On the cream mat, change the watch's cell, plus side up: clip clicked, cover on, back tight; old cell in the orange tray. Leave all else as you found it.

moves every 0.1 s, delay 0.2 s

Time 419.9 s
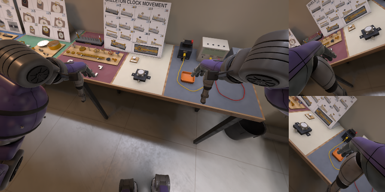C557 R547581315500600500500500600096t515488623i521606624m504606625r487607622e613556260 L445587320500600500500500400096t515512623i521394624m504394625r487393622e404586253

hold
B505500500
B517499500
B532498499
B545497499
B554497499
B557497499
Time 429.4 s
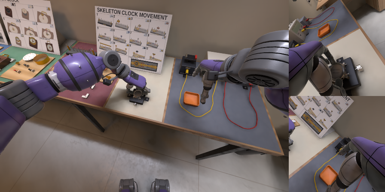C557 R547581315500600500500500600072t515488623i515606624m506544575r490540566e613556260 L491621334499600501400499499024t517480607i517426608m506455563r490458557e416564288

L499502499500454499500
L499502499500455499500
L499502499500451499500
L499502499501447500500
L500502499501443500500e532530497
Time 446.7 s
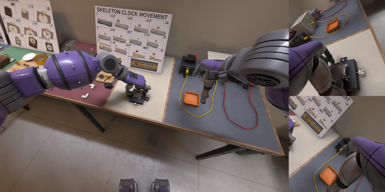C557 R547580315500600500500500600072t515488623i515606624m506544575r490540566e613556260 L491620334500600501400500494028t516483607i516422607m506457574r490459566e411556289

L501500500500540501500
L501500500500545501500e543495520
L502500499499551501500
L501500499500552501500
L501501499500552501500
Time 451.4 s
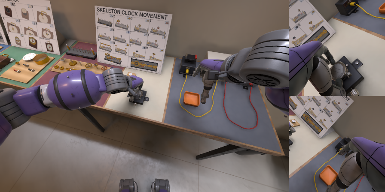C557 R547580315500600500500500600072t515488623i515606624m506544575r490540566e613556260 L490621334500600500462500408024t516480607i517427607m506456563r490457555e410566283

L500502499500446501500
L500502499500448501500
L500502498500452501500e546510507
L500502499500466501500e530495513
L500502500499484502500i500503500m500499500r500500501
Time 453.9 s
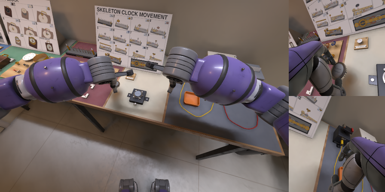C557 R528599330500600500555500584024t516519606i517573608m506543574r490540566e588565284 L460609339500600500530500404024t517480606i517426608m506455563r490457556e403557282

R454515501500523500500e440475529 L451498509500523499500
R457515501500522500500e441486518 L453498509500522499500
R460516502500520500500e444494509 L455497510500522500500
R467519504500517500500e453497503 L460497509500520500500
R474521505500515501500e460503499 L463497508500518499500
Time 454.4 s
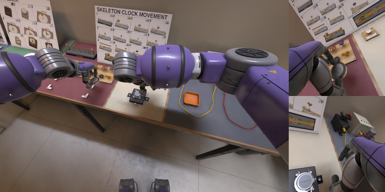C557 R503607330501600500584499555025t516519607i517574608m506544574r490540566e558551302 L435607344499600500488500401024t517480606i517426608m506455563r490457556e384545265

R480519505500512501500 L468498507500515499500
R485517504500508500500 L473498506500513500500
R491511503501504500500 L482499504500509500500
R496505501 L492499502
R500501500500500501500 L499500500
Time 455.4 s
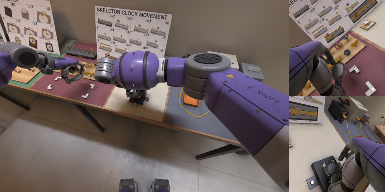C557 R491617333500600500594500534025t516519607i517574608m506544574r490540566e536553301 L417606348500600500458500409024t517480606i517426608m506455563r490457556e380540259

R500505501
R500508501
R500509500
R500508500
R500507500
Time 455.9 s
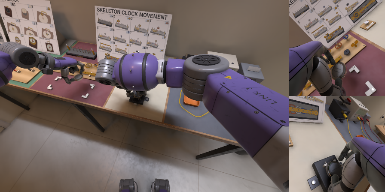C557 R491620333500600500594500534025t516519607i517574608m506544574r490540566e535555300 L417606348500600500458500409024t517480606i517426608m506455563r490457556e380540259

R500504500
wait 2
R500499500t501503500i500496499
R500497500t501504500i501495499 Lt499496500
Rt501504500i500499500
Ri500502500
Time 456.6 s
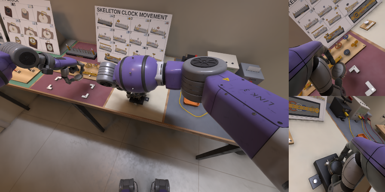C557 R491622333500600500594500534024t516520606i517573608m506544574r490540566e535555300 L417606348500600500458500409024t517480606i517426608m506455563r490457556e380540259

Rt500501500i500498500m500500499
Ri501496499m500500497r500500497
Rt500501499
Rt500502499i500496499m500500497r500500497
R500498500t500503499m500500497r500500497
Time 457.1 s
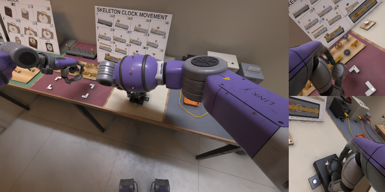C557 R491621333500600500594500534019t517523606i517569607m506544572r490540564e535555300 L417606348500600500458500409024t515480607i517427608m506455563r490457556e380540259

R500495500m500500497
R500492500m500500497r500501497
R502491500m500500497
R510493502
R520497505e518488507
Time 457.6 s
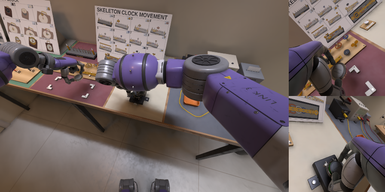C557 R491619333500600500594500534018t517524606i517569608m506544568r490541560e536554301 L417606348500600500458500409024t515480607i517427608m506455563r490457556e380540259

R531499509e526480509 L500500500
R539499511e533481507 Lt501495498
R542499511
R542500510
R535506509
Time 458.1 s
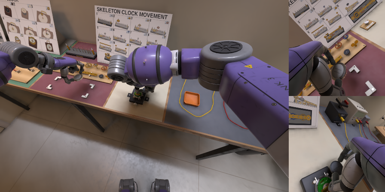C557 R505617337500600500594500534018t517524606i517569608m506544566r490541559e550546304 L417606348500600500458500409024t516480607i517427608m506455563r490457556e380540259

R527513507
R516519504
R507520502
R502518501
R500513500
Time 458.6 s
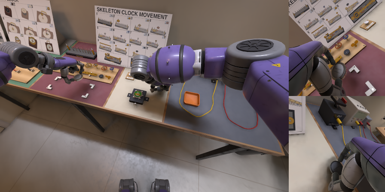C557 R519622341500600500594500534018t517524606i517570608m506544566r490541559e559547303 L417606348500600500458500409024t516480607i517427608m506455563r490457556e380540259

R499508500
R499506500
R500503500
hold
hold
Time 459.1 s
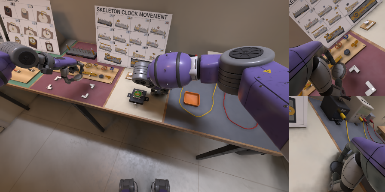C557 R520628341500600500594500534018t517524606i517570608m506544566r490541559e557551302 L417606348500600500458500409024t516480607i517427608m506455563r490457556e380540259

Rt500501500i500498500
Rt500501500i500499500
Rt500499500i500501500
Rt500498500i500502500
Rt500497500i500503500
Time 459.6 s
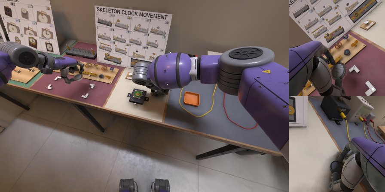C557 R520628341500600500594500534018t517524607i517569608m506544566r490541559e557550302 L417606348500600500458500409024t516480607i517427608m506455563r490457556e380540259

Rt500497500i500504500m500500503r500499503
Rm500500506r500499505
Rm500500506r500499505
R500497500m500500504
R500492500m500500502r500500502
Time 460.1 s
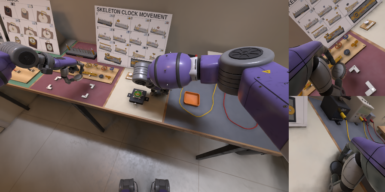C557 R520628341500600500594500534024t517520607i517574608m506544569r490540562e557550302 L417606348500600500458500409024t516480607i517427608m506455563r490457556e380540259

R500486500m500500502
R500482500
R496480499500503500500
R488480497500509500500
R481485495500514499500
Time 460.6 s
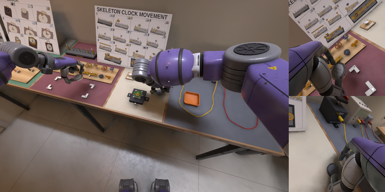C557 R520623341500600500594500534024t517520606i517574608m506544574r490540566e559548303 L417606348500600500458500409024t516480607i517427608m506455563r490457556e380540259

R475492495500516499500e467497503
R472498494499517499500e462496502
R471499494500517499500e461498500
R472500494500517499500e465506495
R471500494500517500500e464512492
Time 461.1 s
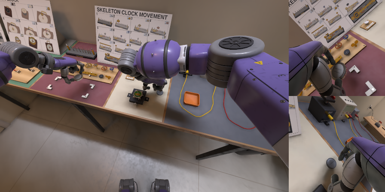C557 R510617338501600500599499510024t517520606i517574608m506544574r490540566e546545304 L417606348500600500458500409024t516480607i517427608m506455563r490457556e380540259

R472501493500517500500e464513490
R473501493500516499500e463509489
R476501494500514499500
R479502494500512500500
R486502496501508500500
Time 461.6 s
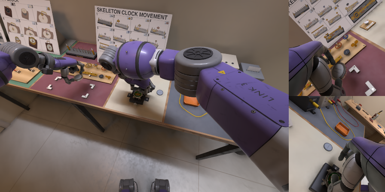C557 R494617335502600499597497477024t517520606i517574608m506544574r490540566e523550299 L417606348500600500458500409024t516480607i517427608m506455563r490457556e380540259

hold
hold
R501501501500500500500
hold
R500500500
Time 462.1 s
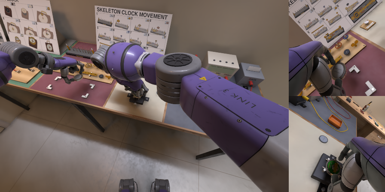C557 R489617333503600499595497468024t517520606i517574608m506544574r490540566e517551296 L417606348500600500458500409024t516480607i517427608m506455563r490457556e380540259

R501500499t500505500i500495500
R502502499
R503503498t500505500i500495500
R503504497t500500499i500499500
R502504497t500500499i501498499m500500498r500500499
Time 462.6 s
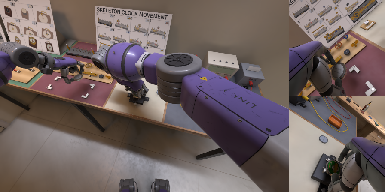C557 R489618333503600499595497468019t517523607i517571608m506544574r490540566e518551297 L417606348500600500458500409024t516480607i517427608m506455563r490457556e380540259

R502504498t500499500i500499500m499500500r500500501
R502505499m500500501r500500501
R501506500t500502500i500497499m500500499r500500498
R500504500t500501500i500499500m501500500r500500499
Rt500501500i500501500r500500501
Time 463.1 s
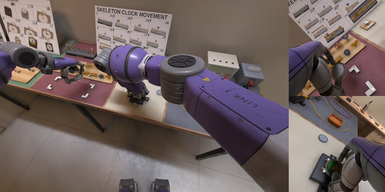C557 R491620332503600499595497468017t517524606i517568608m506543574r490540566e520552297 L417606348500600500458500409024t516480607i517427608m506455563r490457556e380540259

Rm500500501r500500501
Rr500500501
Rt500501501
Rt500505501i500496501
R500501500
Ri501495500
Rt500500499i500498499
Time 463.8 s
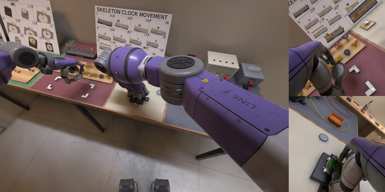C557 R490621332502600499595498468014t517526606i517568608m506544574r490540566e520553297 L417606348500600500458500409024t516480607i517427608m506455563r490457556e380540259

Rt501506497i501492496m500500498r500501498
Rt501512494i502487493m500500497r500500497
Rt502514494i503486493m500500497r500500497
R500500500t502515494m500500497r500500497
Rt502514494m500500497r500500497
R500498501t501513495m500500497r500500497
R501497501i502487494m500500497r500500497
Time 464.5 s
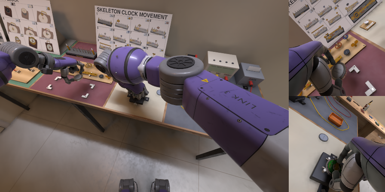C557 R490621332502600499595498468011t518528606i518565608m506544570r490540562e520553297 L417606348500600500458500409024t516480607i517427608m506455563r490457556e380540259

R500497501t501512495i501488494m500500497r500501497
R500497501m500500497r500501497
R500497500t501511495i501489495m500500497
R500496499i502490495r500501498
R500494500t501510495m500501498
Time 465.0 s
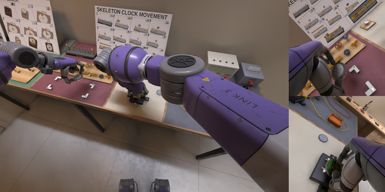C557 R490619332502600500595498468011t518528607i517565608m506544565r490541557e520552297 L417606348500600500458500409024t516480607i517427608m506455563r490457556e380540259

R503494497500497500500i502490496r500501499
R509497492500491500500m500501499r500501500
R515499488500486500500i501491496
R517500486499483500500t500509496
R516499486499482500500
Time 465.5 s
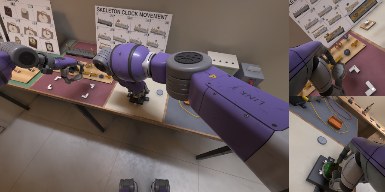C557 R492617331503600500596498473012t518528607i518565608m506545563r490543556e525551299 L417606348500600500458500409024t516480607i517427608m506455563r490457556e380540259

R516499486500481500500e527491507
R515500486500482500500e523484507
R515501486499482499500e519482506
R515505486499482499500e517486504
R513510488499482500500
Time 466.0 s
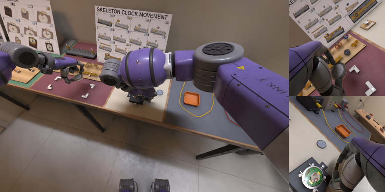C557 R501617323502600501600498506012t518528607i517565608m506545563r490543556e541547303 L417606348500600500458500409024t516480607i517427608m506455563r490457556e380540259

R509515492499486500500
R504518496499492500500
R501518499500496500500
R500515500
R500510500500500500500
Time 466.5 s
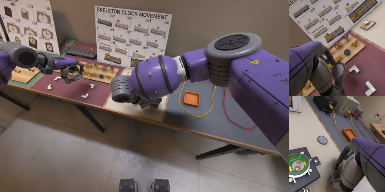C557 R506623318502600501594497533012t518528607i517565608m506545563r490543556e547545304 L417606348500600500458500409024t516480607i517427608m506455563r490457556e380540259

R500507500
hold
R500502500
hold
hold
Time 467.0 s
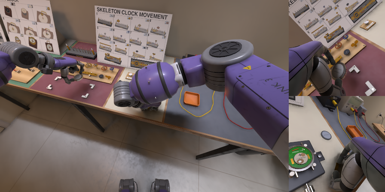C557 R506628318503600501594497534012t518528607i517565608m506545563r490543556e546548303 L417606348500600500458500409024t516480607i517427608m506455563r490457556e380540259

hold
Rt500504498i501495498
Rt500499500i500499500
Ri500501500
Rt500498500i500502500
Rt500497500i500503500 Lt501495499
Rt500498500i500503500m500499505r500498504
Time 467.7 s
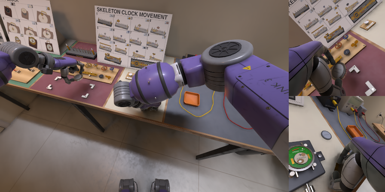C557 R506628318503600501594497534013t517527607i517565608m506545563r490543556e546548303 L417606348500600500458500409024t516480607i517427608m506455563r490457556e380540259

Rm500499506r500497506
Rt500501500m500500506r500497507
R500497500i500500499m500500506r500499506
R500492500m500500505
R501486500m500499504
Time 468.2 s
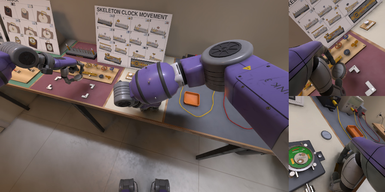C557 R506628318503600501594497534016t517526607i517568608m506544570r490540564e547548303 L417606348500600500458500409024t516480607i517427608m506455563r490457556e380540259

R500481500m500500502
R495479504
R487480510
R478484517500500499500
R473492521r500500501
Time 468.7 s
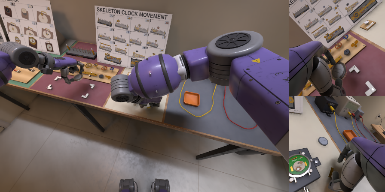C557 R505620319503600501594497534015t517526607i517568607m506544574r490540565e547544304 L417606348500600500458500409024t516480607i517427608m506455563r490457556e380540259

R473498521e474508496
R476500519501500500500e477514494
R481502516e480516493
R485504513e482514494
R490504508e488511495
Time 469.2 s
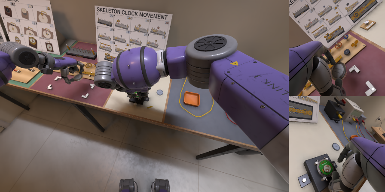C557 R491617330504600501594496534015t517526607i517568607m506544574r490540566e533546302 L417606348500600500458500409024t516480607i517427608m506455563r490457556e380540259

R495502503e495506498
Re499502500
hold
hold
R502501500t500501499
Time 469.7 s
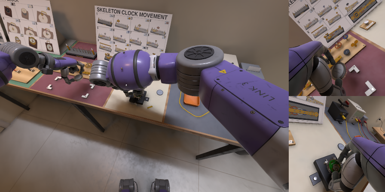C557 R488618332504600501594496534015t517526607i517568607m506544574r490540566e530549301 L417606348500600500458500409024t516480607i517427608m506455563r490457556e380540259

R504503500500500499500t500504498i500496499m500500499r500500499e504506499
R505504500t500502500i500498501m500500501e505509498
R505504500t500503499i500497499m500499500e505509498
R504504500t500507498i501494497m500500497r500501498
R502505500t500499500i500499500m499500500r500500501
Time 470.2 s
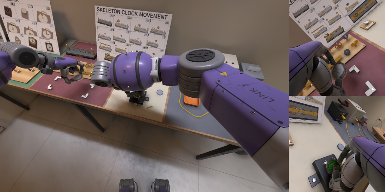C557 R490619332504600501594495534011t517529606i517566608m506544574r490540566e531551301 L417606348500600500458500409024t516480607i517427608m506455563r490457556e380540259

R501505500t500502500i500496500m500500499r500500499
R500505500t500496502i499503502m500500502r500500501e501507498
R500504500t500498501r500500501e501507498
Re501503499
Rt500497502
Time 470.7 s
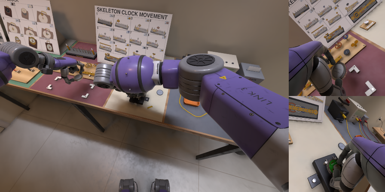C557 R491621332504600501594495534007t517531605i518563607m506543573r490540565e532554300 L417606348500600500458500409024t516480607i517427608m506455563r490457556e380540259

hold
Rt500497502
Rt500503502i501495500
Rt500503501
Rt500503501i501495500
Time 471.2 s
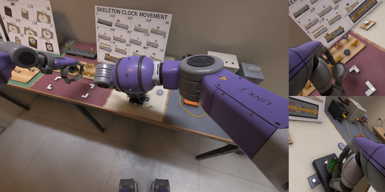C557 R491621332504600502594495534009t517530605i518564608m506543574r490540566e532554300 L417606348500600500458500409024t516480607i517427608m506455563r490457556e380540259

Rt500498501i500499500
Rt500500499i500497498m500500499r500500499
Rt500502499i500496498m500500497r500500497
R500500500
R500498500i501496498m500500497r500500497
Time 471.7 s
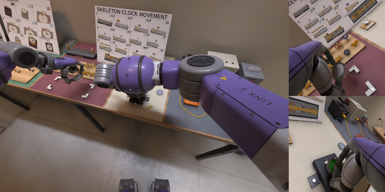C557 R491621332504600502594495534007t517531605i518562608m506543573r490540566e532554300 L417606348500600500458500409024t516480607i517427608m506455563r490457556e380540259

R500495500t500503499m500500497r500500497
R500491500m500500497
R505490500500499500500t500502499i500497499m500500497r500500497
R513492500t500501499m500501498r500501498
R523495500500498500500e524488506
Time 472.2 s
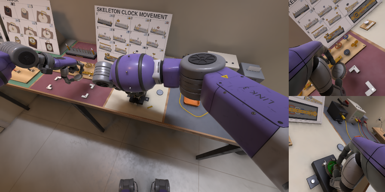C557 R492618332504600502594495534006t518531606i518562608m506543568r490540561e534553301 L417606348500600500458500409024t516480607i517427608m506455563r490457556e380540259

R532498499500498500500r500501500e531480508
R540500498500497500500m500500501e538480507
R546500498499497500500
R548499499499497500500e544483501
R548500499500497500500t500502499e542480498
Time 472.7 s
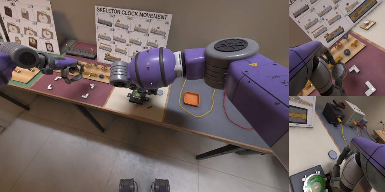C557 R510617332504600502592495539007t518531606i518562608m506544567r490541560e552545304 L417606348500600500458500409024t516480607i517427608m506455563r490457556e380540259

R548500498500496500500t500503499i501495498m500500499
R549500498499496500500m500500498r500501499
R549500498499497500500t500504498r500501498
R548500498500497499500m500500498
R544500498500497499500
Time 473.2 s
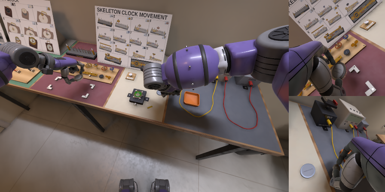C557 R533617331504600502590496544007t518531607i518561608m506544566r490542559e570539302 L417606348500600500458500409024t516480607i517427608m506455563r490457556e380540259

R542500498500497500500
R537501499500497500500
R533503499
R524507499500498500500
R514512500
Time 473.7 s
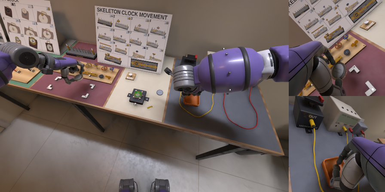C557 R555617330504600502587496549007t518531607i518561608m506544565r490542558e590535293 L417606348500600500458500409024t516480607i517427608m506455563r490457556e380540259

R506513500
R502507500
hold
hold
hold
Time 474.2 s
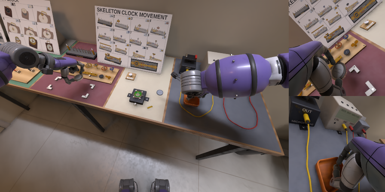C557 R560622330504600502586496550007t518531607i518561608m506544565r490542558e595536289 L417606348500600500458500409024t516480607i517427608m506455563r490457556e380541259

R499506500
R499511500
R500512500
R500510500
R500507499
R500505500
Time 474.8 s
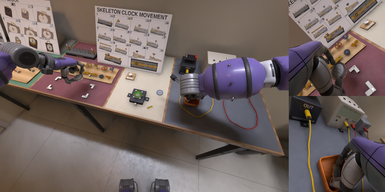C557 R560626330504600502586496550007t518531607i518561608m506544565r490542558e593539290 L417606348500600500458500409024t516480607i517427608m506455563r490457556e380540259

hold
hold
hold
Rt500502499i501498499
Rt500500499i500499500
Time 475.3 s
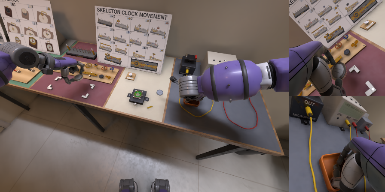C557 R560628330504600502586496550007t518531607i518561608m506544565r490542558e593539290 L417606348500600500458500409024t516480607i517427608m506455563r490457556e380540259

Rt500499500i500501500
Rt500498500i499502500
hold
Ri500502500m500500502r500499502
R500497500
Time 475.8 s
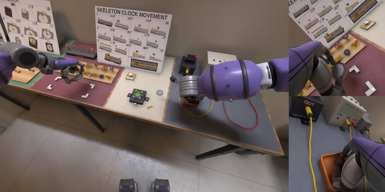C557 R560628330504600502586496550009t518530606i518563608m506544565r490542558e593539290 L417606348500600500458500409024t516480607i517427608m506455563r490457556e380540259

R500492500i500502500
R500485500m500500502r500500502
R500479500i500500499m500499504r500499504
R497472501500499500500m500500505r500499505
R493465503500496500500m500500505
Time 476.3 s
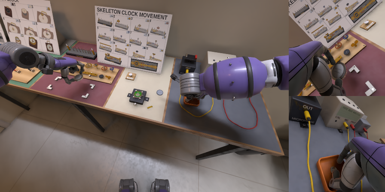C557 R560623330504600503586496550010t518530606i518565608m506544568r490541560e594538290 L417606348500600500458500409024t516480607i517427608m506455563r490457556e380540259

R482468508500493500500r500500502
R468481515500491499500m500500502r500500501
R457493520499491499500r500500501
R452498523499490500500m500500501
R452500523500490500500
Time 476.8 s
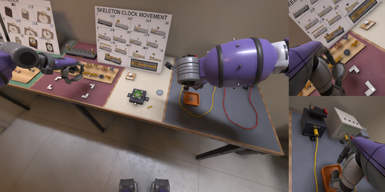C557 R548609336504600503579495561010t518529606i518564607m506544573r490540565e589531294 L417606348500600500458500409024t516480607i517427608m506455563r490457556e380540259

R452500523501490501500
R453500522500491501500
R453500522500490500500
R453500522501490500500
R453500522501490500500
